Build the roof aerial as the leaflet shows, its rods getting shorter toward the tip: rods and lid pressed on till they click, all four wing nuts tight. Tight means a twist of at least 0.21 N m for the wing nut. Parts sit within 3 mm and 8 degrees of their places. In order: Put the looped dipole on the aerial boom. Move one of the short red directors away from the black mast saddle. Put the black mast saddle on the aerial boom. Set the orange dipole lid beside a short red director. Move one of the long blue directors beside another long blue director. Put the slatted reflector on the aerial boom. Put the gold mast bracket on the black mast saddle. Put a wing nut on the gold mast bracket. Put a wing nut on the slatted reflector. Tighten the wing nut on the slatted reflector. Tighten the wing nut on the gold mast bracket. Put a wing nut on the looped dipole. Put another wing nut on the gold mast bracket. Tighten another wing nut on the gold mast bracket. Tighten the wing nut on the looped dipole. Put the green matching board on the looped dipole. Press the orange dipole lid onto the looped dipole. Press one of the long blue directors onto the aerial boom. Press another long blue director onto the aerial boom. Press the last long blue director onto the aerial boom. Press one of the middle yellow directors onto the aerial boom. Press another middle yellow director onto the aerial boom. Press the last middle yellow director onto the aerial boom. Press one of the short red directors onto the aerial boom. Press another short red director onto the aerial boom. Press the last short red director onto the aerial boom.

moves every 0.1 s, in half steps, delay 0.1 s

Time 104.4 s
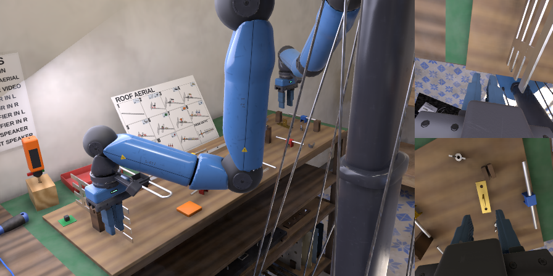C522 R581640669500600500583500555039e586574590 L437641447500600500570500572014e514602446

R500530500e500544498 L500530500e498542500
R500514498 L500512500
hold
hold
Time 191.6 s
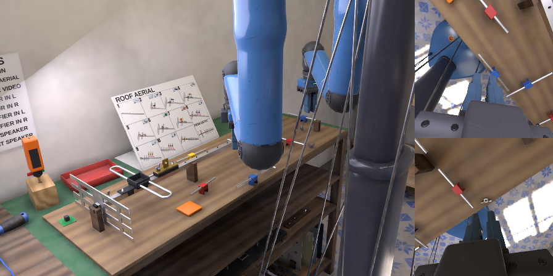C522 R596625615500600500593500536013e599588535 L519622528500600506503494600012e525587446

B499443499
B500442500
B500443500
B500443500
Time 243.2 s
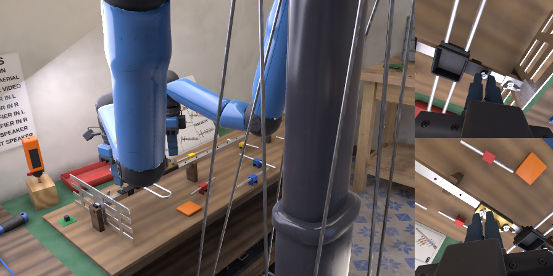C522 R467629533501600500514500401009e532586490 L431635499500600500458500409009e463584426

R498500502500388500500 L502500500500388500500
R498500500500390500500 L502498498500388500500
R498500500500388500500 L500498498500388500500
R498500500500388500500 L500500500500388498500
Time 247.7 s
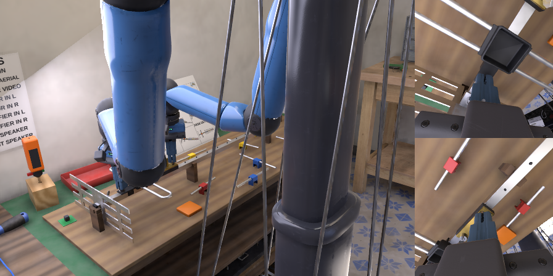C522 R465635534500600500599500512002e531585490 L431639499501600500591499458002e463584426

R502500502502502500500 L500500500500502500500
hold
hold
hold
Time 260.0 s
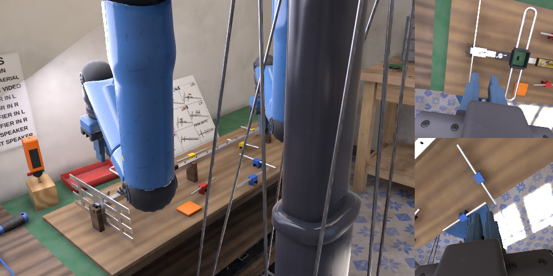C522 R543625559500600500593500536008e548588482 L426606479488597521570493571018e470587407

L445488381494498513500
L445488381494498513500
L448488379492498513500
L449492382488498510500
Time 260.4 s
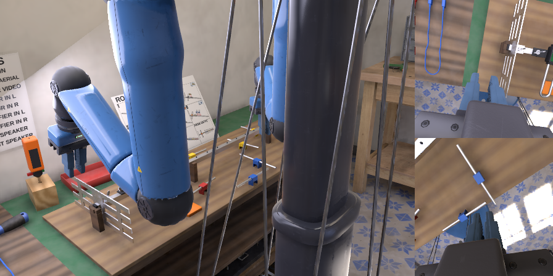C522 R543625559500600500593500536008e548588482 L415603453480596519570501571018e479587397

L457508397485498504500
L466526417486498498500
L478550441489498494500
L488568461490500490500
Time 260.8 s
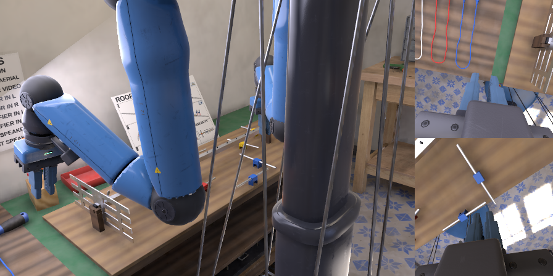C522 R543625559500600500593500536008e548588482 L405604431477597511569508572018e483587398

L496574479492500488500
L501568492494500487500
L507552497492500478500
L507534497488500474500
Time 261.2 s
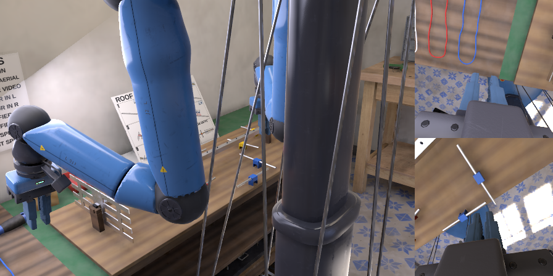C522 R543625559500600500593500536008e548588482 L404619425486599506570506571018e484587398

L504516499493500483500
hold
hold
hold
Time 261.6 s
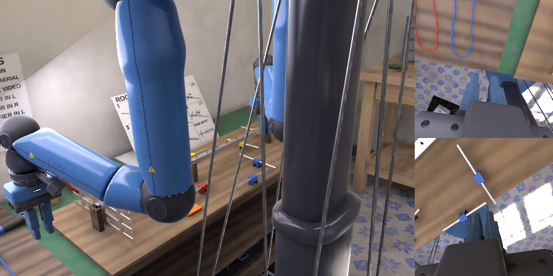C522 R542625559500600500593500536008e548588482 L405624425498600501571501571018e479587400

hold
hold
B500499500
B500494500
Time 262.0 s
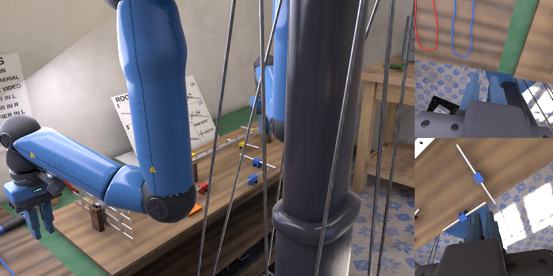C522 R543625559500600500593500536008e548588482 L405624425498600501571501571018e479587400

B500487500
B500480500
B500474500
B500469500
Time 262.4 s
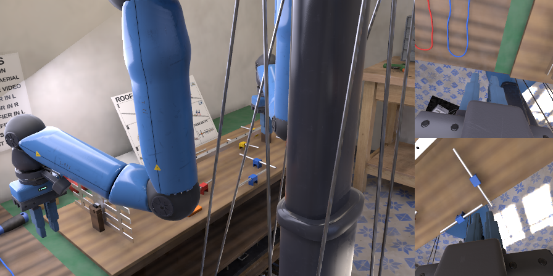C522 R546625562500600500593500536008e551588486 L408624428499600501571500571018e482587404

B500464500
B500458501
B500454501
B500451500
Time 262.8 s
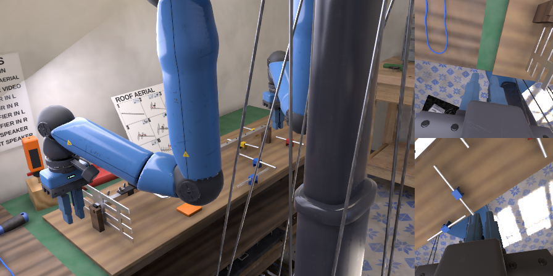C522 R557625574500600500593500536008e562588497 L419624440498600501570501571018e493587415

B500448500
B500445500
B499444500
B499443501
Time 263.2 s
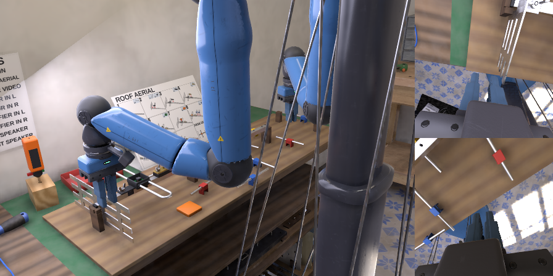C522 R573625591500600500593500536008e578588514 L435624457498600501570501571018e509587432

B500443501
L500500498500500498500 B500444500
B500446500
L498500500 B500449500
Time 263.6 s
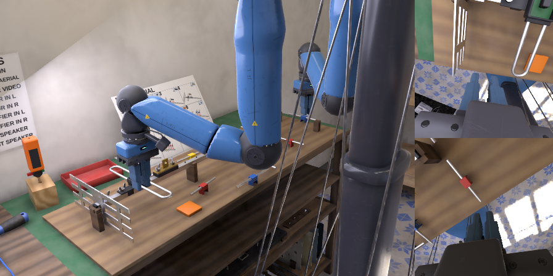C522 R591625609500600500593500536008e596588532 L453624474499600501570500571018e527587450

B500452500
B500455500
B500460501
B500465501
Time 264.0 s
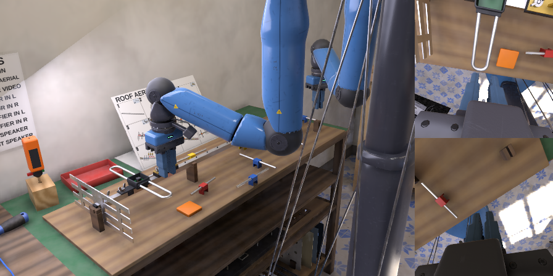C522 R606625625500600500593500536008e611588548 L468624490499600501570500571018e541588466

B500471500
B500477500
B500483500
B500489500
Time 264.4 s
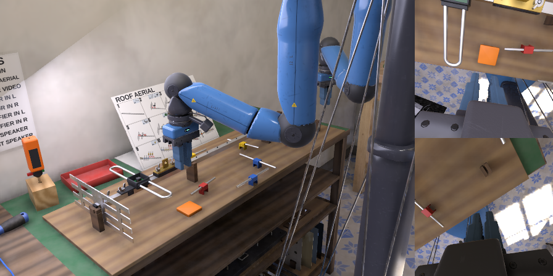C522 R615626635500600500593500537008e620588557 L478623500499600500570500571018e551588475

hold
hold
hold
hold
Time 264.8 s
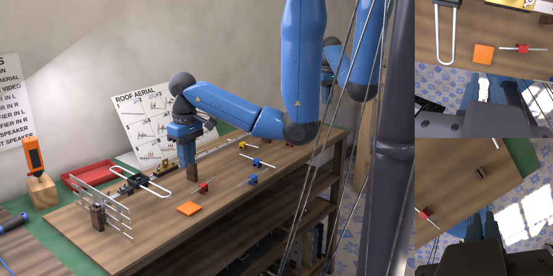C522 R616625636500600500593500537008e622588559 L479624502499600501570500571018e552588477

hold
hold
L502508502500500500540
L500522500500500500540
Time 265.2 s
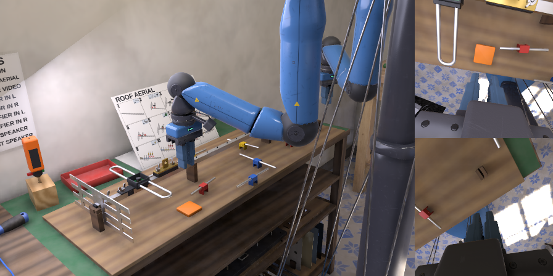C522 R616625636500600500593500537008e622588559 L479624502499600501570500571018e552588477

L500538500498500500540
L500550500498500498540
L500564500500500498540
L500572500500500500540
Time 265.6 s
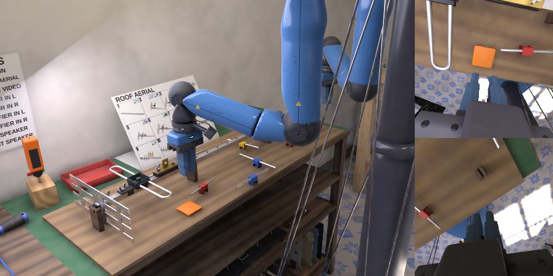C522 R616625636500600500593500537008e622588559 L479632502500600500570500571018e554587477

L500566500500500502540
L500554500500500502540
L500538500500500500535
L500524500
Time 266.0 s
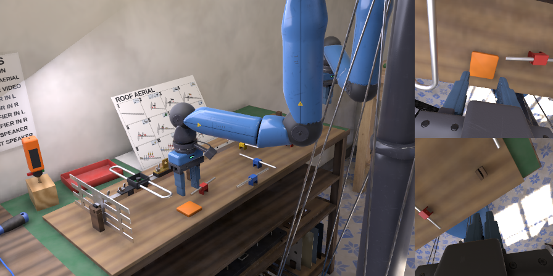C522 R616625636500600500593500537008e622588559 L479646502500600500570500571054e555587476

L500512500
hold
hold
hold
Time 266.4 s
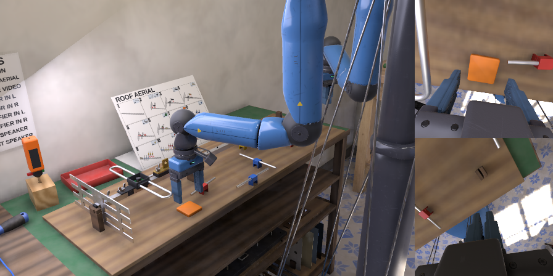C522 R616625636500600500593500537008e622588559 L479650502500600500570500571074e555587476

hold
hold
L500510498
L499522496
L498536498
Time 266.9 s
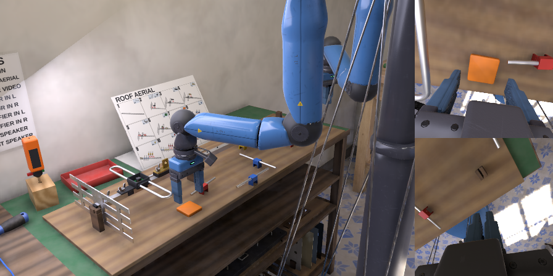C522 R616625636500600500593500537008e622588559 L479651502500600500570500571074e555587476

L500544498
L500540500
L500528500
L500512500
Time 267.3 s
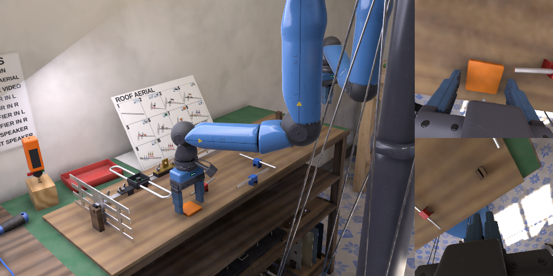C522 R616625636500600500593500537008e622588559 L479659501501600500570500571074e554587477

hold
hold
R500500500500500500527 L500500500502500500460
L500500500502500500460
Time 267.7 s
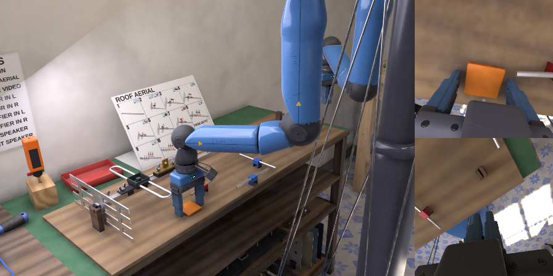C522 R616625636500600500593500537008e622588559 L479661501500600500570500571074e553587477

L500500500500500500460
hold
hold
L500498500500500500460
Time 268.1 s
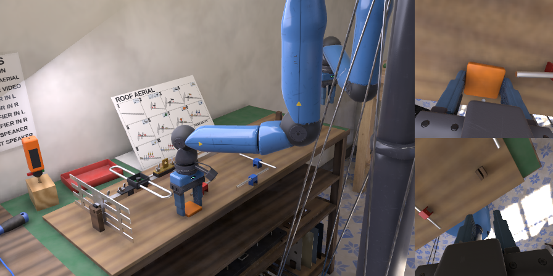C522 R616625636500600500593500537035e622588559 L479661501500600500570500571057e554587477

R500500502 L500498500500500500490
R498504514500496500500 L500490500500500500490
R493510529500492500500 L500478500500500500490
R487520551500486500500 L500458500
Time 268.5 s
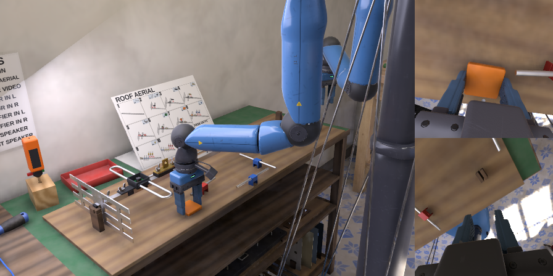C522 R616626638500600500592500539035e622588561 L479659501500600500570500571056e554587477

R481528574500480500500 L500436500
R475534595500476500500 L500412502
R471540609500472500500 L496398501500500500500
R471544611502470500500 L479404504
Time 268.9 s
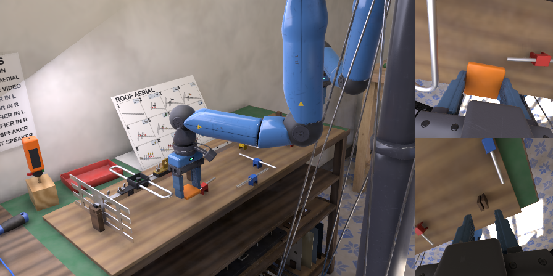C522 R611633656500600499585500553035e620586575 L479643501500600500570500571056e555587476

R472544605502472500500 L458420509
R477540585502476500500 L429444514
R483534564502482500500 L408468519
R489526539502490500500 L395488520500498500500
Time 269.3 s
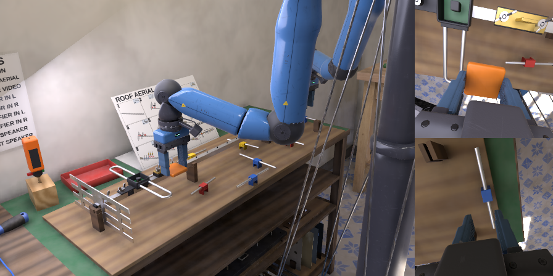C522 R606643677500600499573500569035e617578597 L467628504500600500570500571056e544588480

R495516517502496500500 L393502520
R499508504 L410510517
L435512513
L460512507
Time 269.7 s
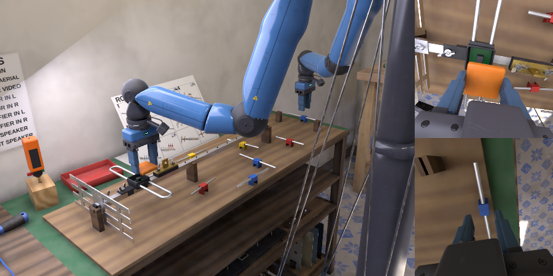C522 R605646681500600500571500571035e615575603 L446629508500600500570499572056e523584486

R502500500 L481512503
L496508501
hold
L500500500
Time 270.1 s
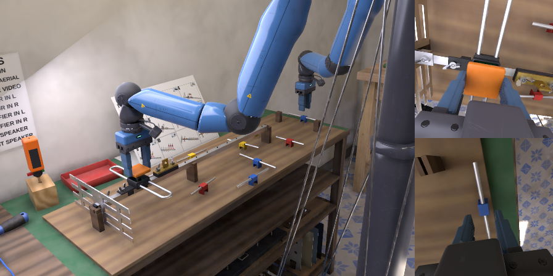C522 R605646681500600500571500571035e616575603 L442631509500600500570500572056e518582487

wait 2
L500500502
L500504502498500498500
L500506502
L500508500
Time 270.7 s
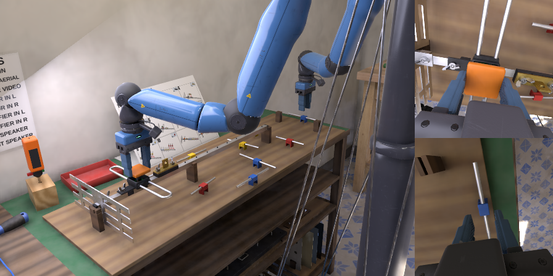C522 R605646681500600500571500571035e616575603 L442631509500600500570500572056e518582487

L500510500
L502510498
L502510500
L500510500
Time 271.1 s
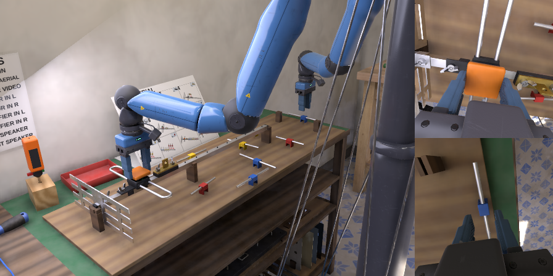C522 R605646681500600500571500571035e616575603 L442633509501600500570500572056e518582487

L500508500
L500508500
L500510500
L500510498
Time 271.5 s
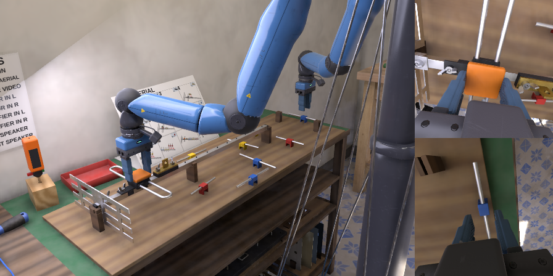C522 R605646681500600500571500571035e616575602 L442636510501600500570500572056e518582487

L500514498
L500512500
L500512500
L500514500
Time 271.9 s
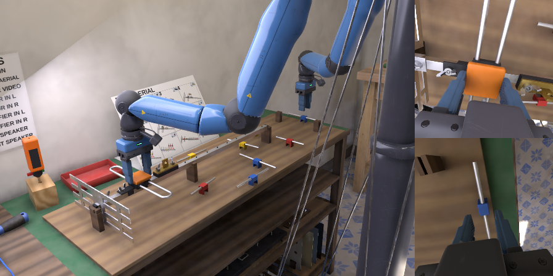C522 R605646681500600500571500571035e616575603 L442637509500600500570500572056e518582487

hold
hold
R496510499
R496522499
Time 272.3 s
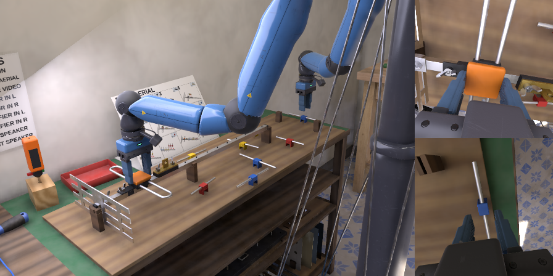C522 R605646681500600500571500571035e616575603 L442637509500600500570500572056e518582487

R498534500500502500500
R498544500
R498540500
R498526500
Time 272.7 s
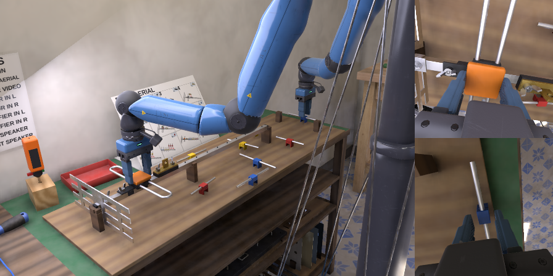C522 R605655680500600500571500570035e615574604 L442637509500600500570500572056e518582487

hold
R498502500
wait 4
R496500501
hold
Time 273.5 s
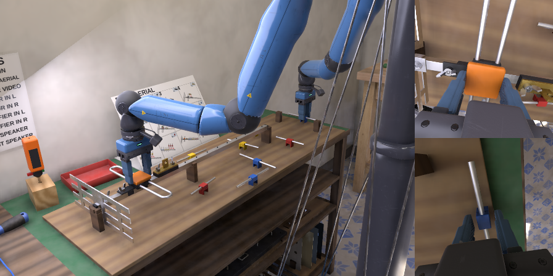C522 R605657680500600500571500570035e615574605 L442637509500600500570500572056e518582487

R496500501
hold
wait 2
L498502500
hold
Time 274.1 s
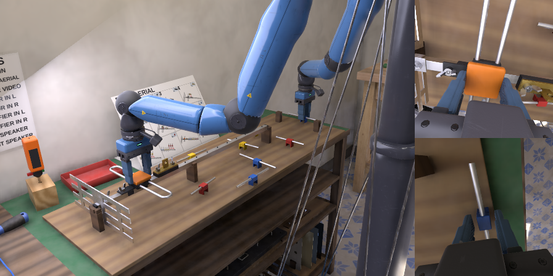C522 R605657681500600500571500570035e615573606 L442637509500600500570500572056e518582487

L498502500500500500500
hold
L500500500500500500500
hold
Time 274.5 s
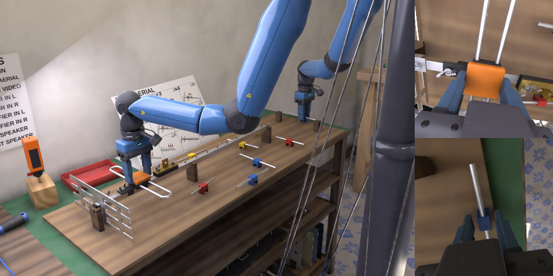C522 R605657681500600500571500570035e615573606 L442637509501600500570500572056e518582487

hold
hold
hold
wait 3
R500500500500500500464 L500500500500500500514
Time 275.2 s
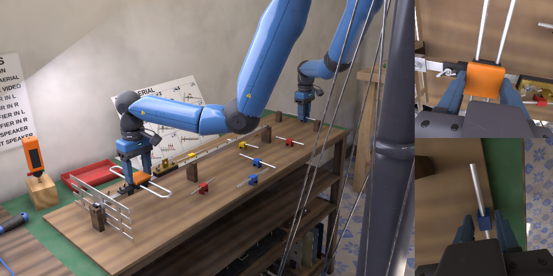C522 R605657681500600500571500570035e615573606 L442637509501600500570500572056e518582487

L500500500500500500506
hold
hold
hold
hold
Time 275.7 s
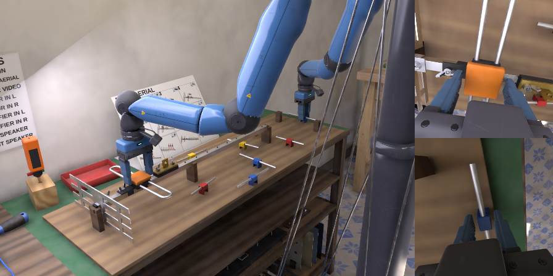C522 R605657681500600500571500570026e615573606 L442637510501600500570500572063e518582487

hold
hold
R500498500
R500492500 L500494500
R500482498 L502488498
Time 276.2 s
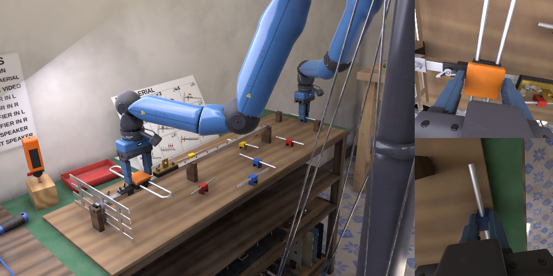C522 R604657681500600500571500570019e615573606 L442637509501600500570500572062e518582487

R502468490 L502464498
R505454481 L504440501
R511444461 L515428509
R516438440 L529432519
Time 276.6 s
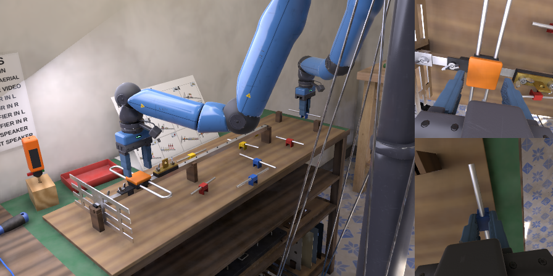C522 R605650679500600500571500570019e616576601 L442629510500600500570500572062e518582487

R522440419 L551452533501500504500
R527444403 L571476545505500509500
R530448396 L590502556503502505500
R531450394 L603518564500502498500
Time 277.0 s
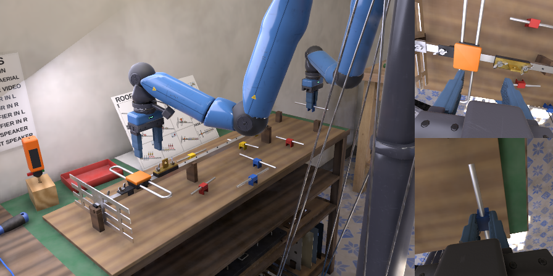C522 R609637662500600501571500570019e619584582 L452619517497600501570502572062e525584488

R525456405 L607526565499502496500
R519464422 L608528567499502494500
R513474445 L608528567
R510484465 L606526567499502496500
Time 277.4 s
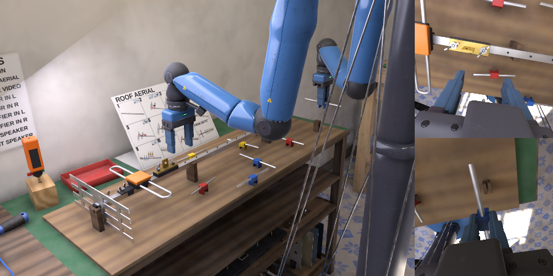C522 R615627641500600501571500570019e621587564 L476623531498600501571501571062e538587485

R505492483 L608526567
R503498494 L608528569
L608528567500502498500
L608526567
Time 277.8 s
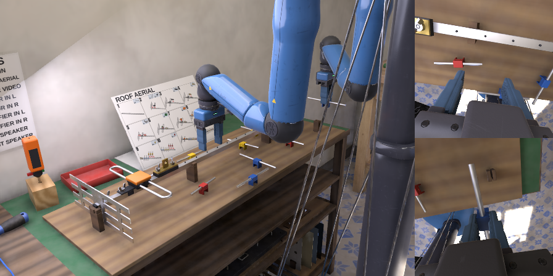C522 R616625637500600500571500570019e622588560 L499629546499600499571501570062e545588482

L608526567502502498500
L604526569
L595532561
L582536553500502498500
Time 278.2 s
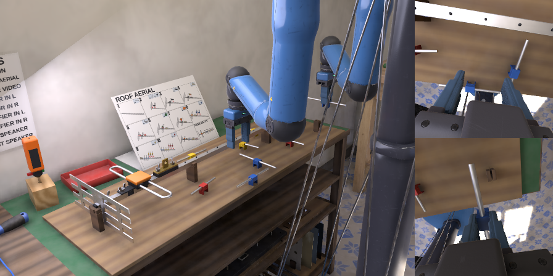C522 R616625637500600500571500570019e622588560 L523635560499600500573501569062e546587485

L560538539
L542536528
L522530514
L507522505
